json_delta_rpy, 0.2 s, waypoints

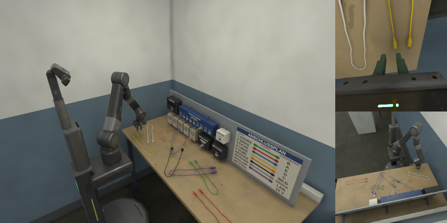R 419 254 80, 4 37 -93, -99 12 0, 23. Base. Camera -244 -1195 1053, 50 74 -45, 82 -57 -3

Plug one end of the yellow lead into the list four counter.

{"arm": {"position": {"x": -10.1, "y": 16.9, "z": -6.0}, "rotation": {"roll": 0.4, "pitch": -0.1, "yaw": 3.0}}, "base": {"forward": -0.1, "left": -0.1, "turn_left": 0.0}}
